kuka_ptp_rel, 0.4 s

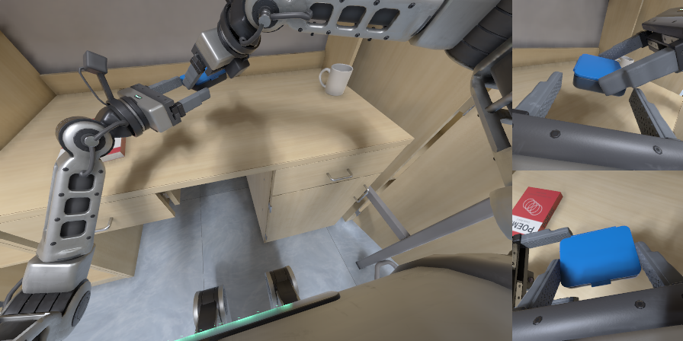R joints 106 34 -93 103 -105 51 39, 541 -9 189, 59 49 -64, 64 -77 1, 91. L joints 27 18 -19 116 -123 45 -17, 521 34 171, 64 -77 0, -77 -64 0, 86. Torso joints 240. Camera 114 -18 348, 62 -15 -77, -24 -97 0

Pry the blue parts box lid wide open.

R: GRIP(81.5)
L: PTP_REL {A1 2.01, A2 -2.29, A3 -1.67, A4 -2.96, A5 -1.72, A6 -0.52, A7 -0.14}
